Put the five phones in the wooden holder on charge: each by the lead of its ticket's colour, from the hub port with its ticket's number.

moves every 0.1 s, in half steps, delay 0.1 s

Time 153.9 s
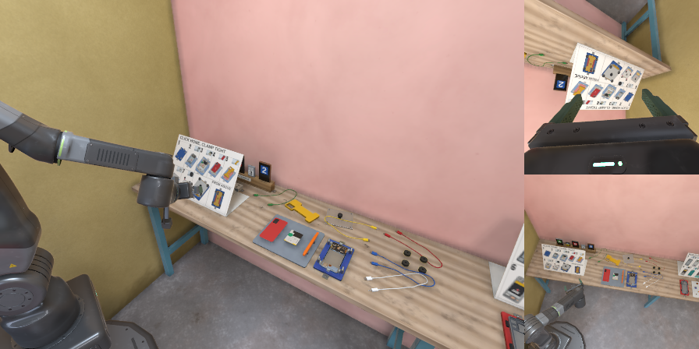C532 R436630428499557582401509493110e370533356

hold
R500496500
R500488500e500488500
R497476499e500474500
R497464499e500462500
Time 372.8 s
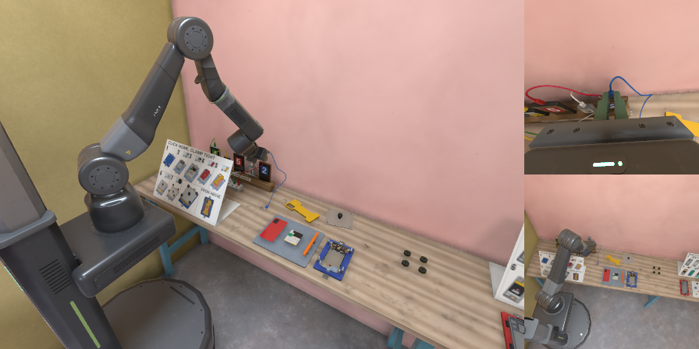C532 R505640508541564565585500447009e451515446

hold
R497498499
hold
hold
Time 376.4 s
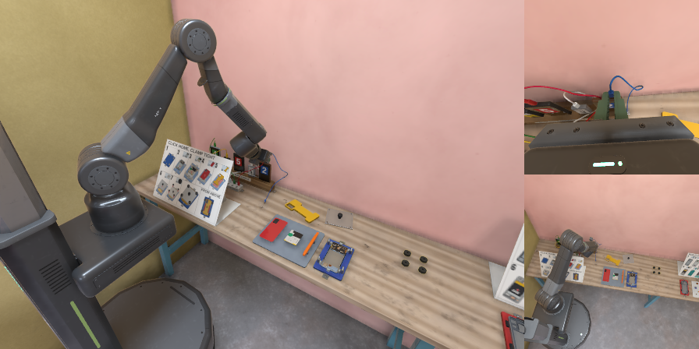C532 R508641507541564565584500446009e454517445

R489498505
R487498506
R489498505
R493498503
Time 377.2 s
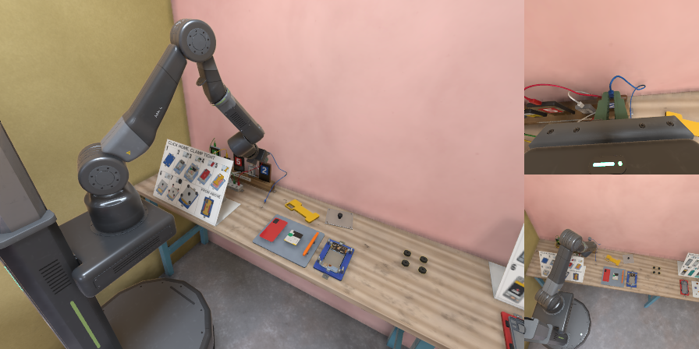C532 R505641508542564565584500446009e453517446

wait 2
R497502499
R497504499498500501500
R497508499
R497512499498500501500
R497514499
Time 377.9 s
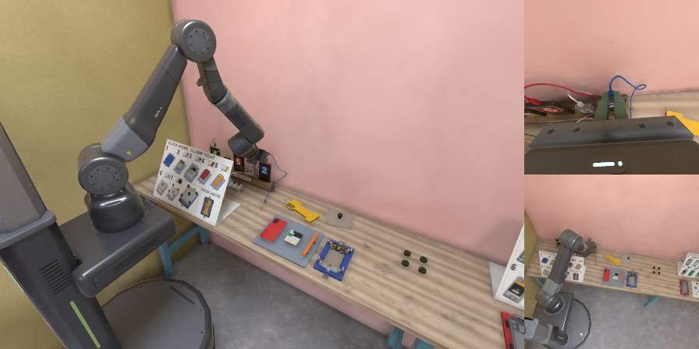C532 R505642508541564565584500446009e453517446

R497512499499500503500
hold
R497512499
R497512499496500502500
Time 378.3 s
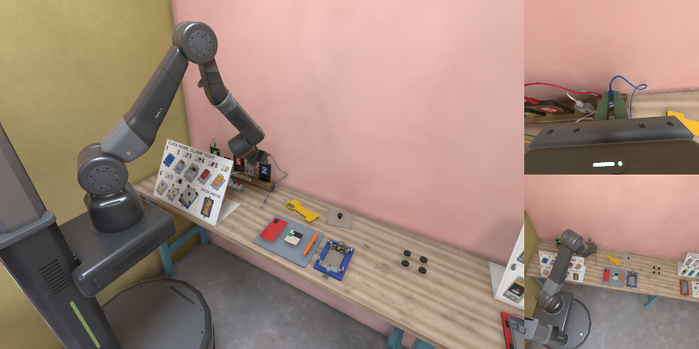C532 R505643508541564565584500446009e454518446

hold
hold
R497514499
R497516499495500504500
R497520499
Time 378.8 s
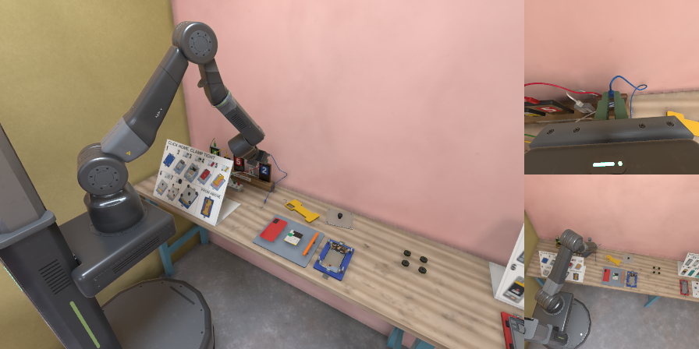C532 R506643508541564565585500447009e454518446

R497526499
R497528499493500505500
R497530499
hold
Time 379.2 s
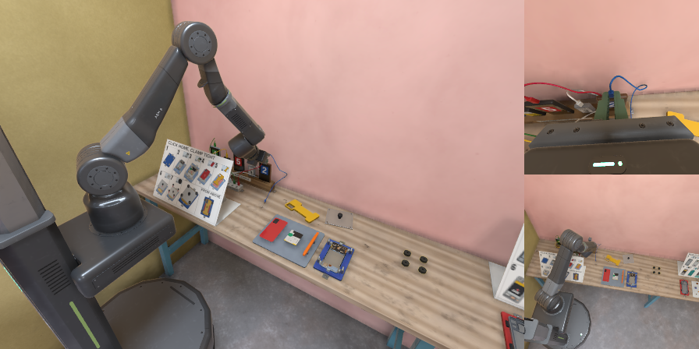C532 R506643508540564565585500447009e454518447

hold
R497520499495502504500
R497512499496502502500
R497502499498500501500
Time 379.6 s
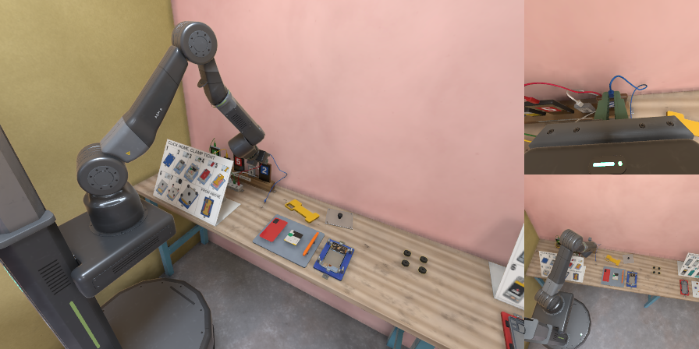C532 R506643508541564565585500447009e454518447

R497494499500500500500
hold
R500492500
R499494498
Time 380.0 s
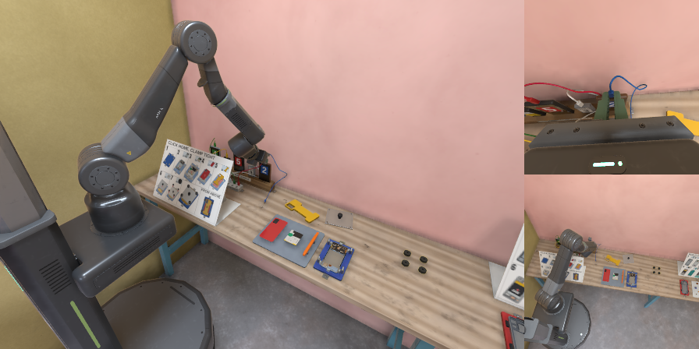C532 R505643508541564565585500447009e454518446

hold
hold
R497500499
R497502499502500499510
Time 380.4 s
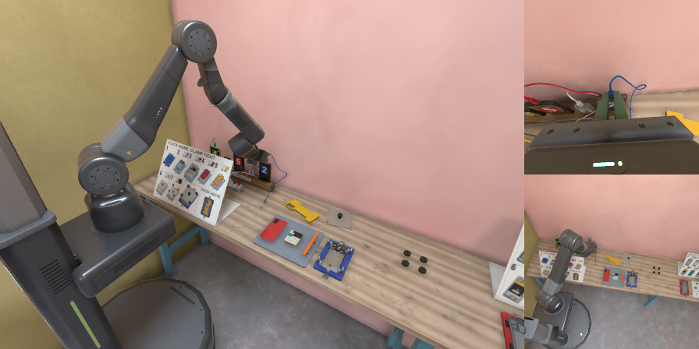C532 R506642508541564565585500447009e454517446

hold
hold
hold
R497500499498500501500
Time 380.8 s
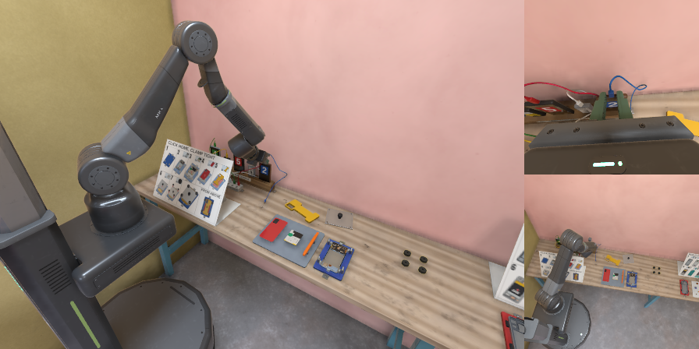C532 R506643508541564565585500447019e454518446

R494498496493500505500
R493494494490500507500
R492490492490500507500
R494492492490500507500
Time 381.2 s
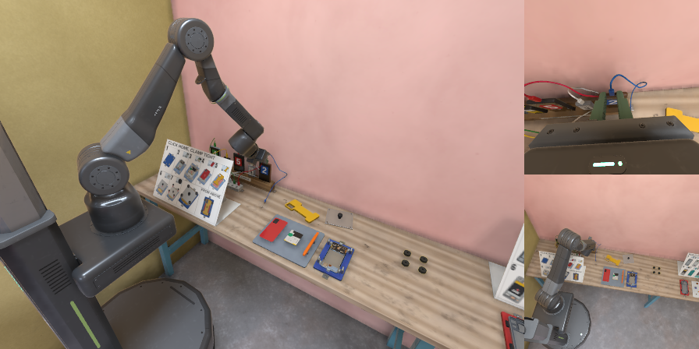C532 R505642507538568562585501447019e451516447

R494492492487500506500
R494492492487500506500
R494492492490502507500
R494490492490502507500
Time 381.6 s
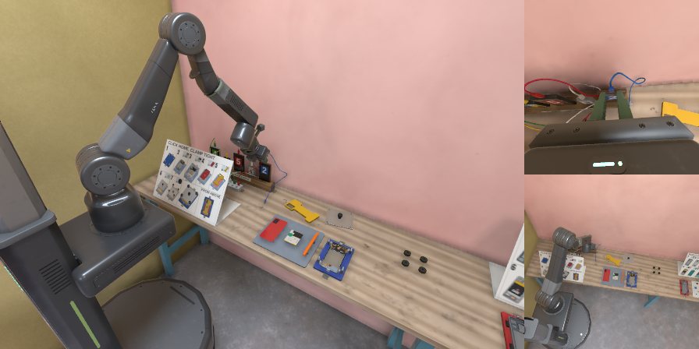C532 R504640506534576555585501447019e444513450

R492486491488500507500
R491480489486500508500
R491478489484500509500
R492474486486500508500
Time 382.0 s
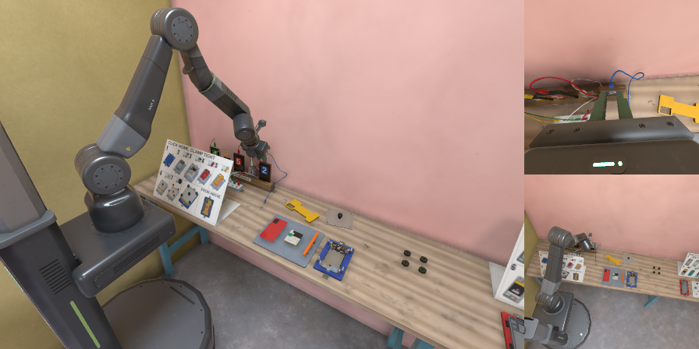C532 R502637504530582549585501447019e440511451

R490454482487502506500
R489436481489502505500
R490440487493500503500
R493460490496500502500
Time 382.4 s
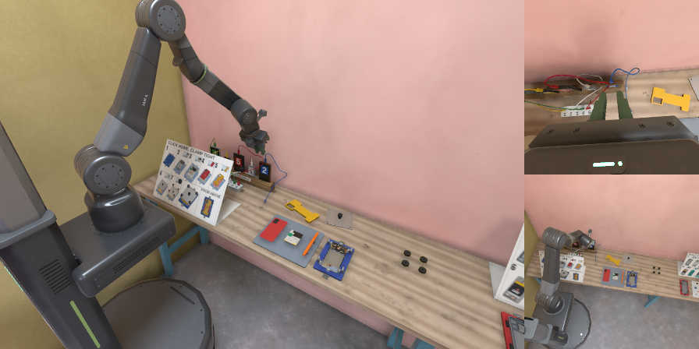C532 R501626500526587541585500447019e433505448

R498480494
hold
hold
hold
R500508496496498502506
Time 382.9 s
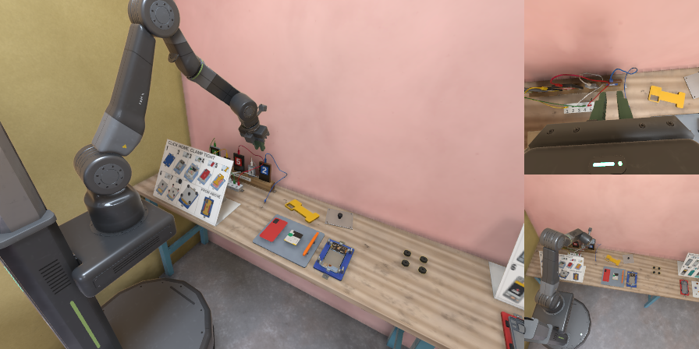C532 R500623500525588540585500447019e430502445

R502520488492498506500
R505538481484496509500
R506554473479492511500
R509566470475490513500
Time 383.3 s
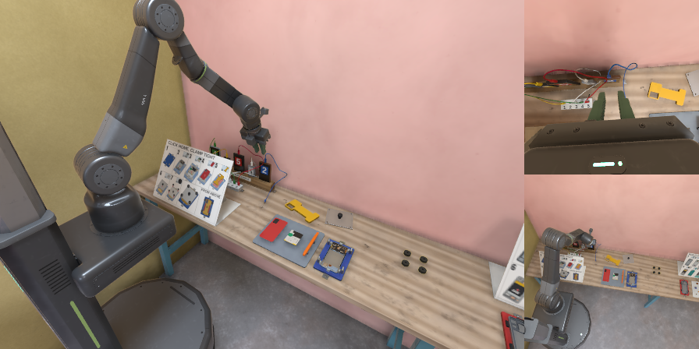C532 R501627497521591535586500448025e433505447

R512572467471490515500
R510574463470490515500
R510572463469490514500
R510572463471490513500
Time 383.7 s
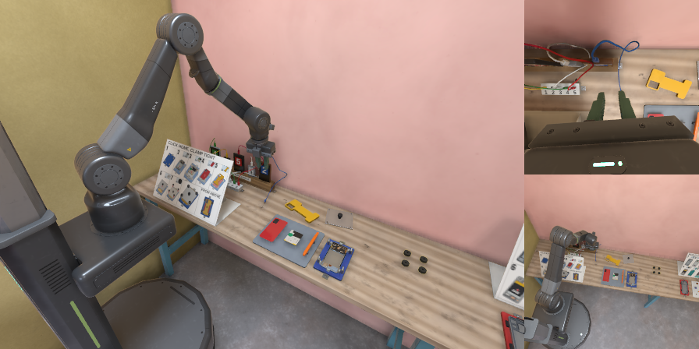C532 R503643490508598516589499455025e444515455

R509572466471490515500
R508570473473492514500
R505562481476492510500
R502544488482494508500
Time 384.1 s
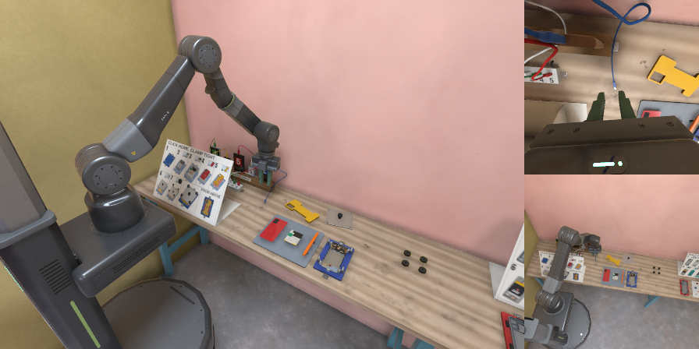C532 R506659483497600494592500462025e454529462

R499528494489496505500
R498512496494498501500
R497502499
hold
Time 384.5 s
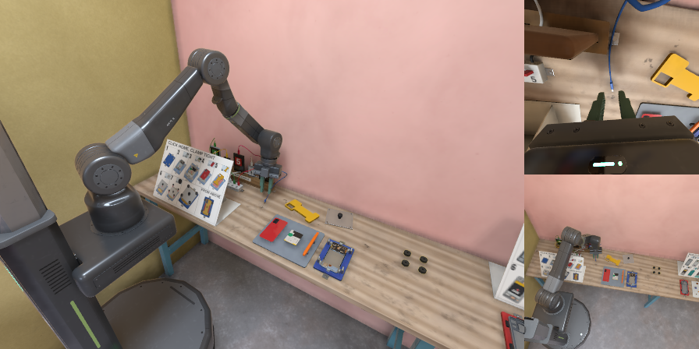C532 R507667481494598484594500465025e458537467

hold
R497506499500494500500
R497514499500488500500
R500526500498482501500
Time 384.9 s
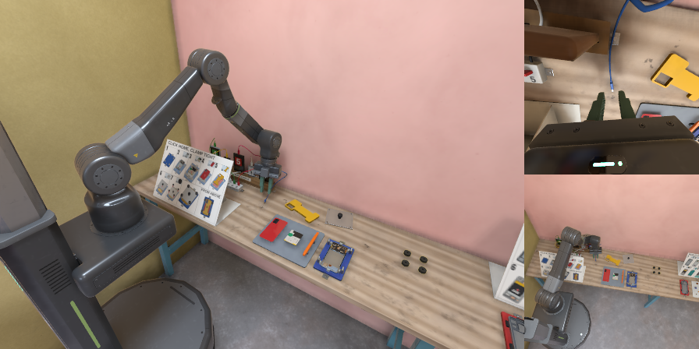C532 R506667482494598483594500467025e458537467

R500534500498480501500
R498536501500484500500
R497530499500490500500
R499520498
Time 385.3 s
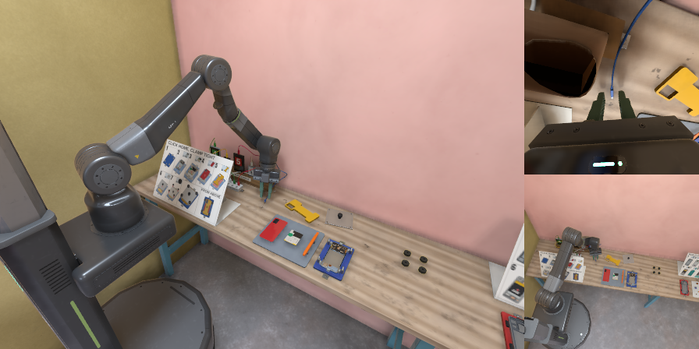C532 R506675482496598482598501480025e460543470

R499512498
R500504500
hold
hold
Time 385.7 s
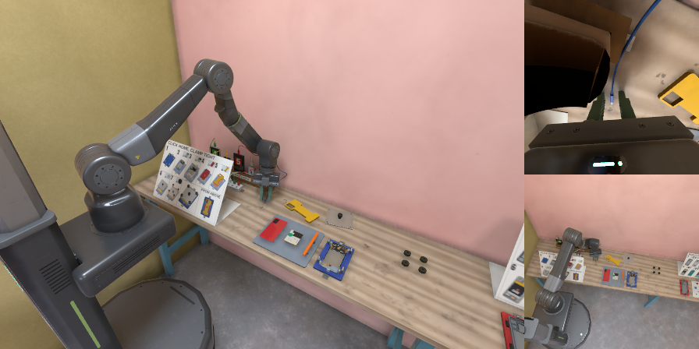C532 R506678482496598482598501481025e461545470

R497498499499500498497
R497498499499500498496
hold
hold
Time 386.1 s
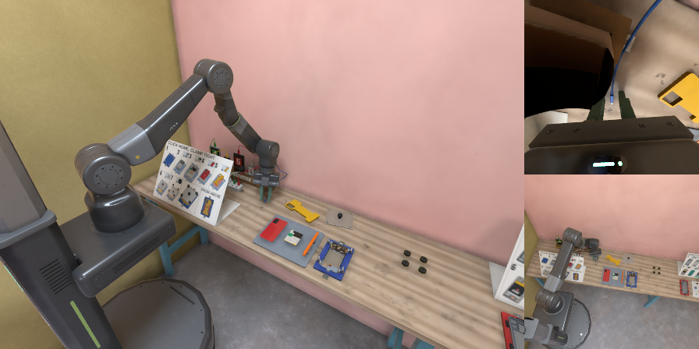C532 R506678482497598481598500481025e460544471

hold
R497498499500500500497
hold
R500498500500500500497
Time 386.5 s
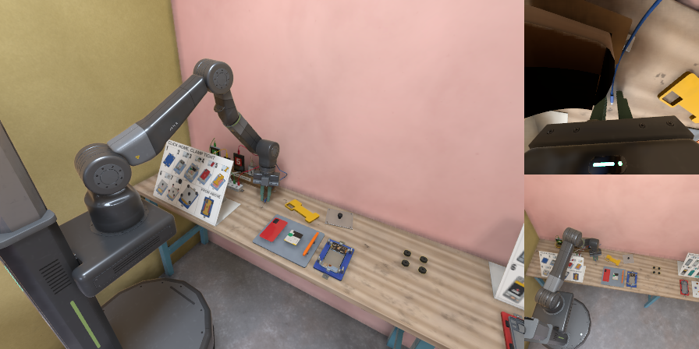C532 R506678482496598481598500481018e460544471

hold
R497500499500500500497
hold
R497498499502500499497
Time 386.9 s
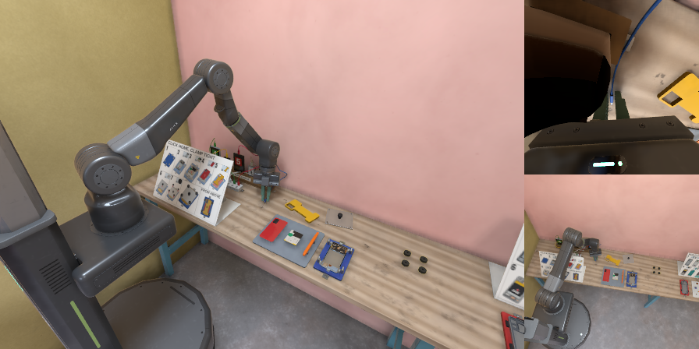C532 R506678482496598481598500481012e460545471

hold
R500498500500500500497
hold
hold
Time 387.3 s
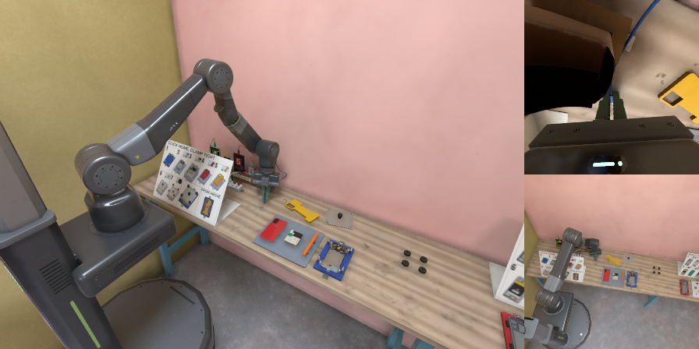C532 R506678482496598482598500481005e460544471

hold
R497500499
R497504499500500500509
R497508499
R497512499
R497516499
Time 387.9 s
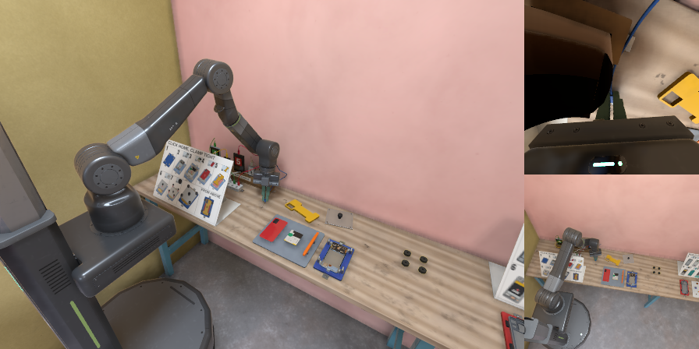C532 R506678482496598481598500481005e461545471

hold
R497518499
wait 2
R497508499
R497500499502500499510
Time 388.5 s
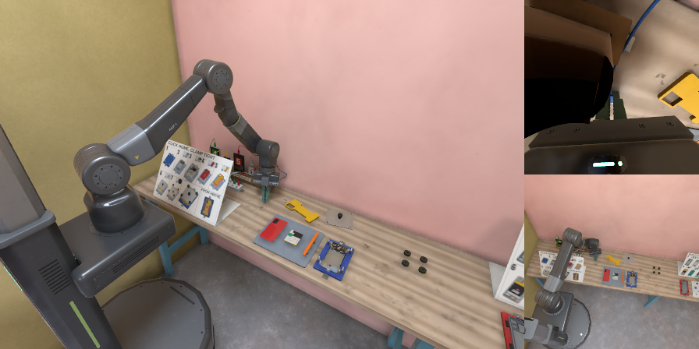C532 R506678482496598481598500481006e461545471

R497498499502500499507
hold
hold
hold
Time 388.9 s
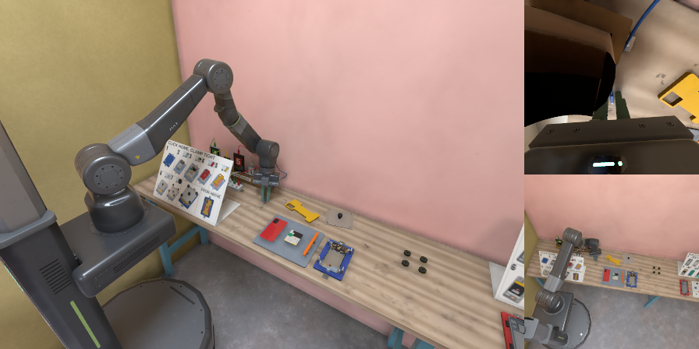C532 R506678482497598481598500481013e460544471

hold
R499500498
R499506498
R498510501
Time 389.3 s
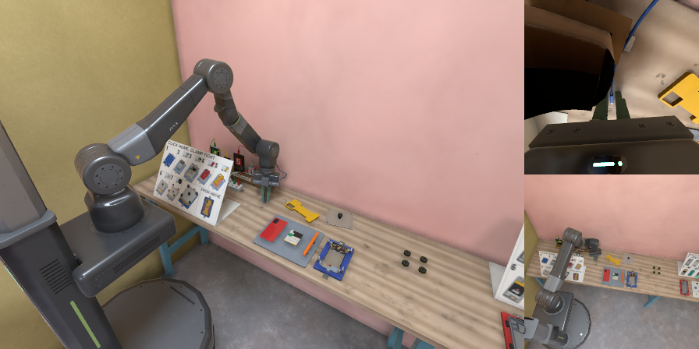C532 R506678482497598482598500481013e460544471

R498506501
hold
R497504499500500500497
hold
hold
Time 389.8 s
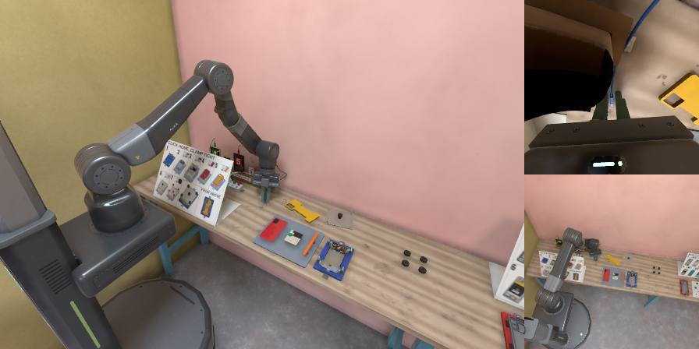C532 R506679482497598482598500481013e461545471

R499504498500500500497
hold
hold
hold
hold
R497504499500500500509
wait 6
R499500498499504498500
R499494498500510496500
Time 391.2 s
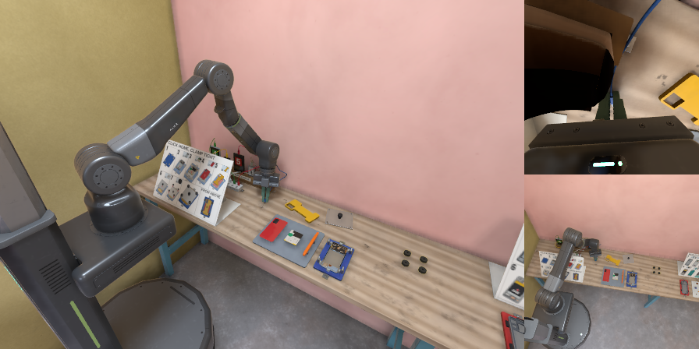C532 R506679482496598482598500481006e461545471

R499484498500518491500
R499474498500526489500
R497470499500530485500
R497470499500532485500
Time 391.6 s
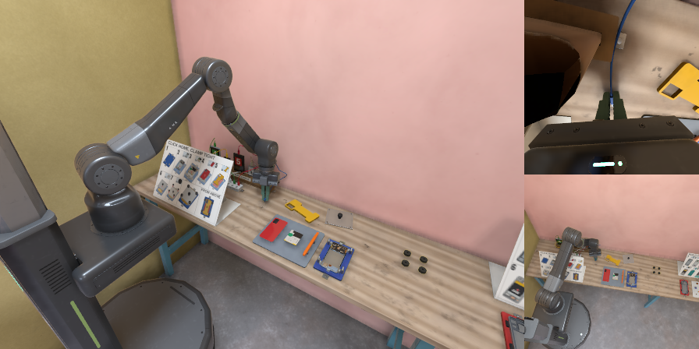C532 R507675481500598482594493466006e458541470

R494470501502532484500
R492470501501532482500
R487472501501532482500
R484476503504532483500
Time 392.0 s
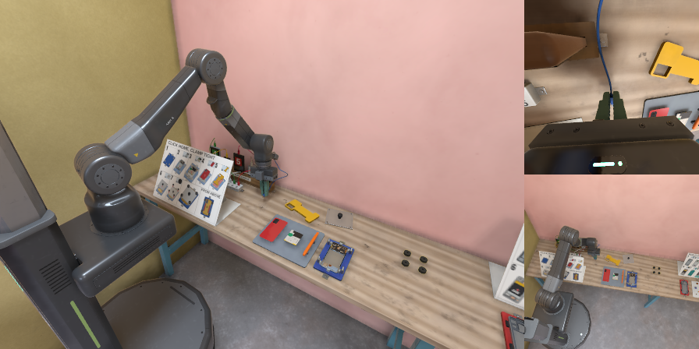C532 R506670482508598482583484446006e455536469

R482480508504532483500
R481482511504532485500
R478486514504534485500
R476490515504534485500
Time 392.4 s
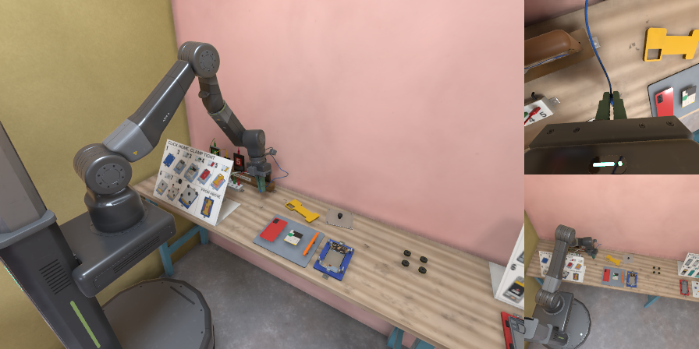C532 R502666483515597481565476428006e450531470

R475492517505534487500
R476492519505534487500
R476494519505534487500
R474496520507534486500
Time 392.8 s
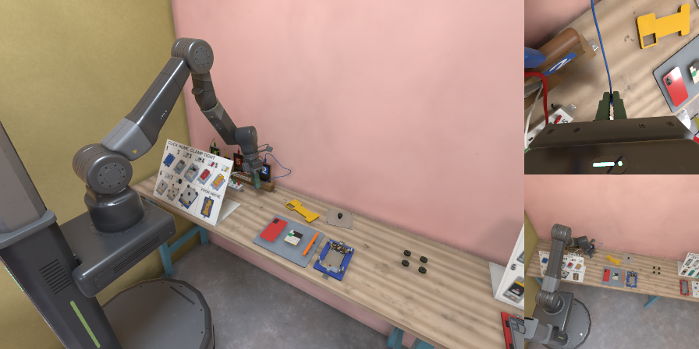C532 R497664487520596480541473413006e445529473

R471494519507534486500
R469494518508532488500
R470494515510532487500
R471496515510534487500
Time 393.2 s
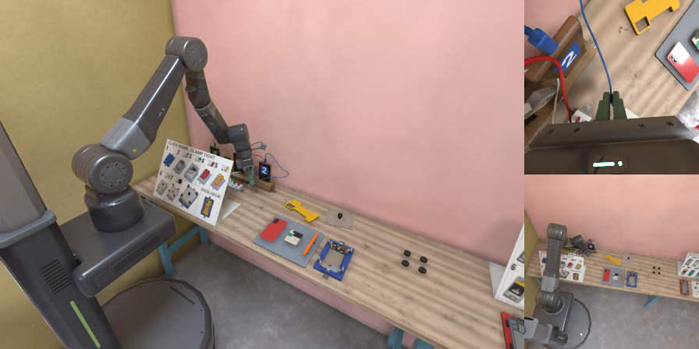C532 R490663492525595479511476404006e438528476

R471498515510534487500
R473502514512532486500
R477506512512532486500
R480510509510532489500
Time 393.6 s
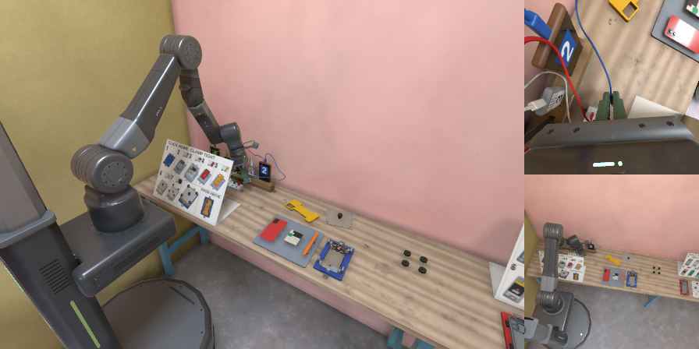C532 R485663495529593480488483402006e434528478

R485514506510532489500
R490520502512534486500
R494524501510532489500
R494524502509528492500
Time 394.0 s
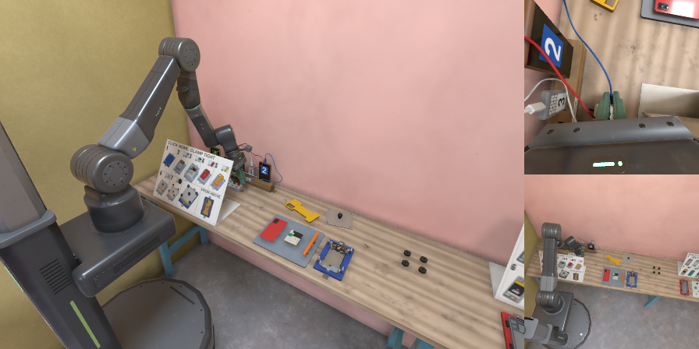C532 R482666497533592479462493408006e433530481

R496518502508520492500
R498510501504512494500
R499504498501506497500
hold
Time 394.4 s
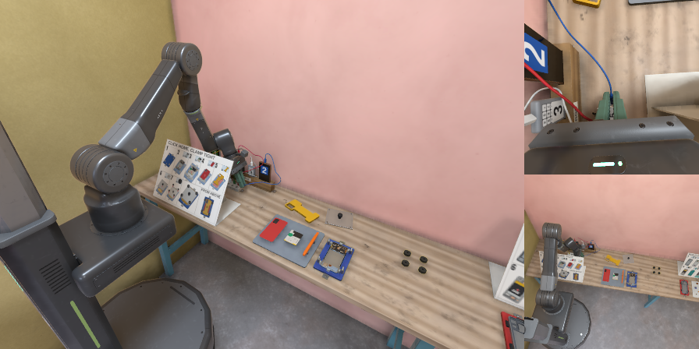C532 R481670497535591478447500415006e433534484

hold
R499504498
R500510500
R500516500
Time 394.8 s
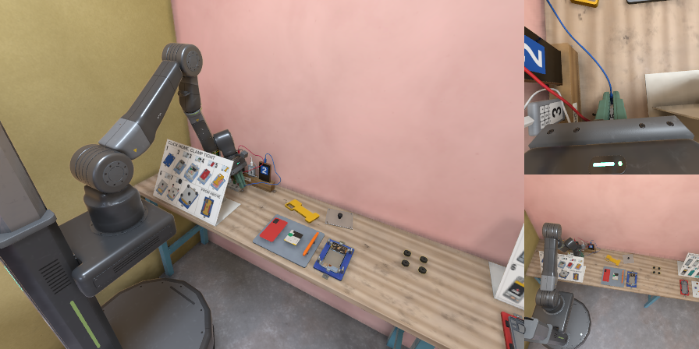C532 R481672497535591478447500415006e434535485

R499518498502502499500
R497512499
R494504502502500504500
R489496505506500508500
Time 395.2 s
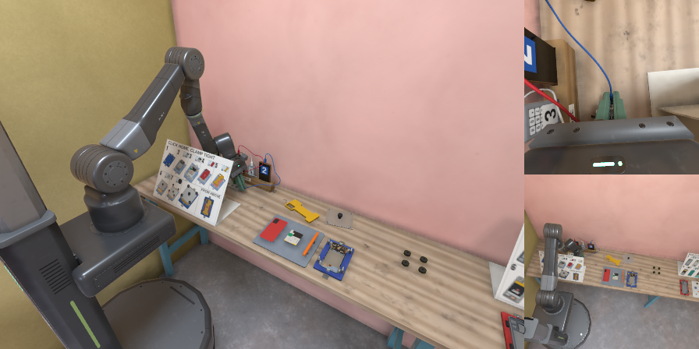C532 R481675497534591478446500416006e435537486

R486492508509500511500
R482492510511500515500
R478490514512498517500
R476490515511498515500
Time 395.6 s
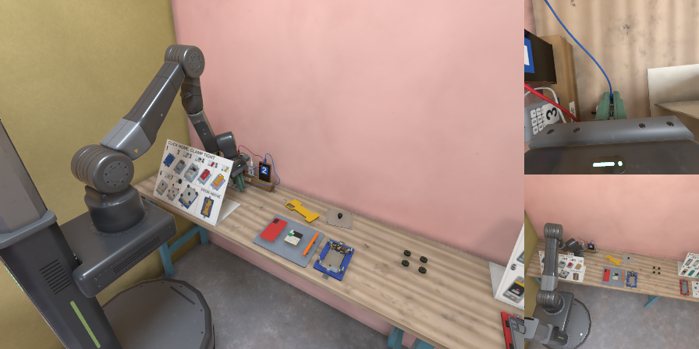C532 R480674498526595483446500416006e435535484

R480494513507500510500
hold
hold
hold
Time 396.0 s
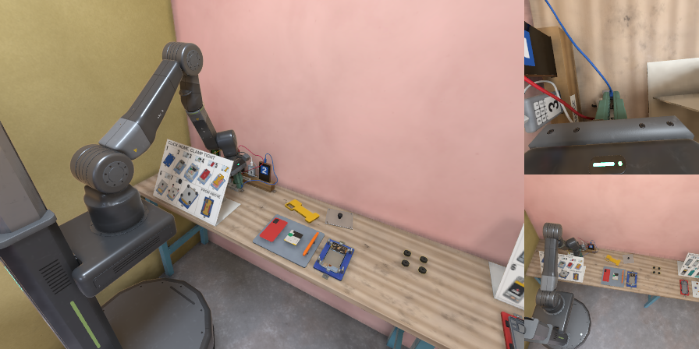C532 R477673500522596486446500416006e434533483

hold
hold
R493500503503500503490
R496498500
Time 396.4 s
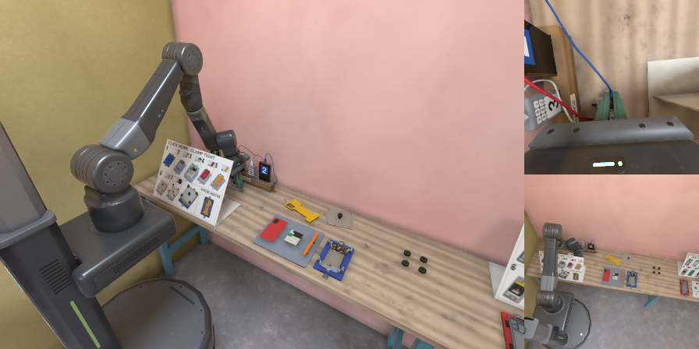C532 R477673500522597486446500416006e434533483

R497494497
R494490496501500502500
R483486501
R467486510
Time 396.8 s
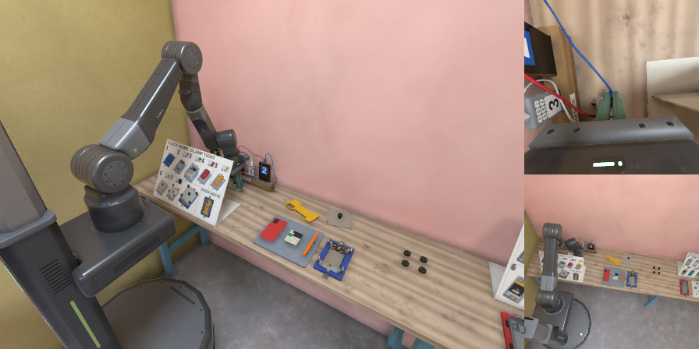C532 R476672500521597487446501416005e434532483

R451490523
R440496533
R435500537
R440500537
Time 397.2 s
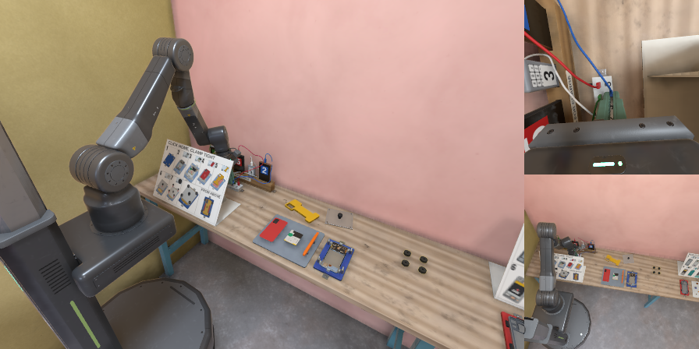C532 R465670505521597487446500416005e426530485

R455498532
R475498528
R496500526
R510500522
